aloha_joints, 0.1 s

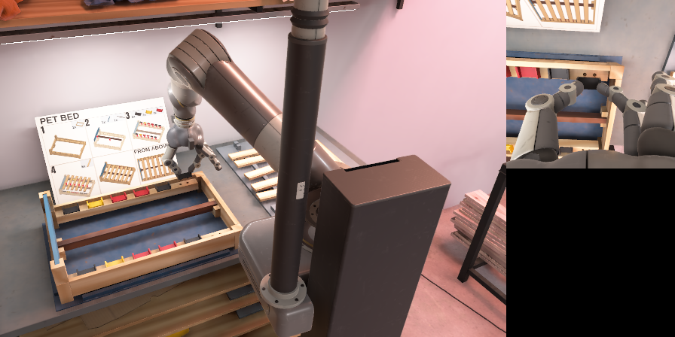R joints -53 46 -47 99 31 55 57, 627 190 124, 12 2 -99, 9 -100 -1, 23, tips 0 -25 176, 30 110 169, 0 22 178, -30 106 171. Torso joints 836. Base. Camera -590 444 919, 78 -32 -54, -36 -93 3
[-0.932, 0.809, -0.825, 1.734, 0.536, 0.953, 0.988, 0.15, 0.000, -0.025, 0.176, 0.030, 0.110, 0.169, 0.000, 0.022, 0.178, -0.030, 0.106, 0.171, 0.836, 0.000, 0.000, 0.000]

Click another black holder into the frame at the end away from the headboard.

[-0.912, 0.831, -0.811, 1.716, 0.549, 0.947, 0.982, 0.06, 0.000, -0.019, 0.174, 0.030, 0.108, 0.169, 0.000, 0.013, 0.175, -0.030, 0.103, 0.172, 0.836, 0.000, 0.000, 0.000]
